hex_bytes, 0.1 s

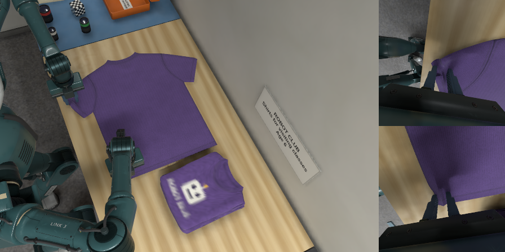R -103 1120 395, 0 100 -1, 91 0 42, 21. L -327 1120 669, 0 100 0, 91 0 42, 25. Base. Camera 1134, 8 88 46, 100 -10 0

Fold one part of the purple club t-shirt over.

7FD80680280B817802D897FE810800800800800D28800800800
